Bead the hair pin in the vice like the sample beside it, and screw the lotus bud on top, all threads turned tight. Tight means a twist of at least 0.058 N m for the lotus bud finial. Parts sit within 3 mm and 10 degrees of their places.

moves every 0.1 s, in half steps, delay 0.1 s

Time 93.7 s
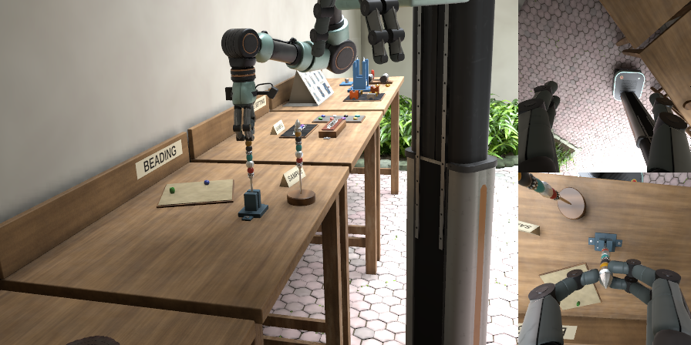C516 R490574588500600500470500405009t500486629i512512630m488511630e550528638 L529510427500600500456500590126t500575645i512426647m488426647e593405432

R504498501500618500500
R504500501500620500500
R502500501500620500500
R503500499500620500500
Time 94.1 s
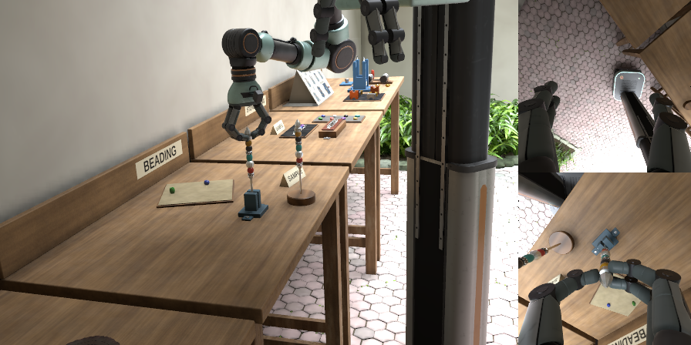C516 R490574588500600500408500460009t500486629i512512630m488511630e550528638 L529510427500600500456500590126t500575645i512426647m488426647e593405432

R503500499500620500500
R502500501500618500500
R502498501500618500500
R502500501500620500500
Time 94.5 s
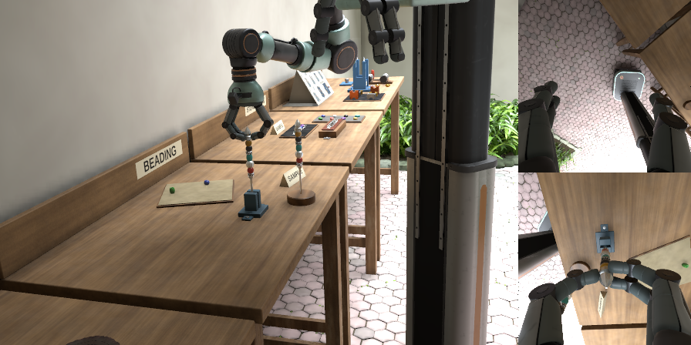C516 R490574588500600500415500552009t500486629i512512630m488511630e551528637 L529510427500600500456500590126t500575645i512426647m488426647e593405432

R502500501500620500500
R502500501500622500500
R500500500500620500500
R500500500500620500500
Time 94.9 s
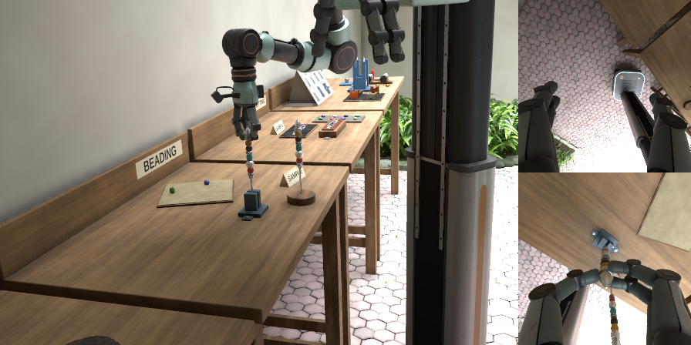C516 R490574587500600500483500599009t500486629i512512630m488511630e551529637 L529510427500600500456500590126t500575645i512426647m488426647e593405432

R499500502500620500500
R501500503500588500500
R501498503500542500500
hold
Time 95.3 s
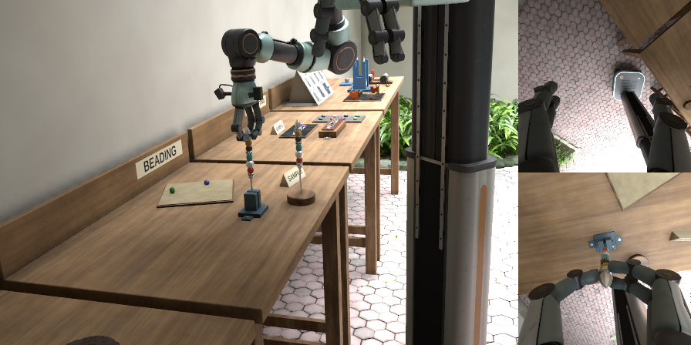C516 R490574587500600500548500588009t500486629i512512630m488511630e551529637 L529510427500600500456500590126t500575645i512426647m488426647e593405432

Rt500503500i500496498
Rt500502500m500499500
hold
Ri500497498
R503500503
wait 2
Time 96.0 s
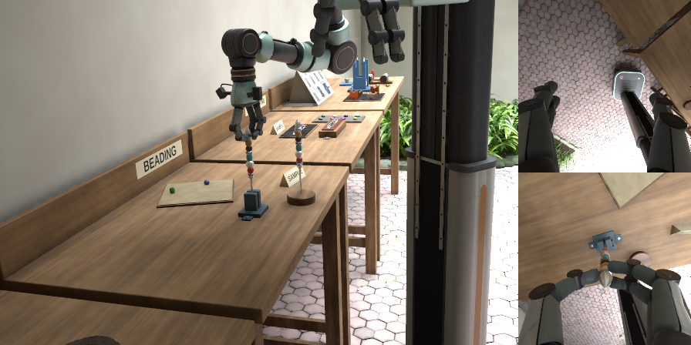C516 R490574587500600500552500586009t500485630i512512630m488511630e551528637 L529510427500600500456500590126t500575645i512426647m488426647e593405432

Rt500502499i500498499
R502500505500498500500t500501500i500499500m500499500
Rt500499500i500501500m500501500
R500500504500490500500t500498500i500503500m500503500
R500502504500452500500t500496500i500504500m500505500
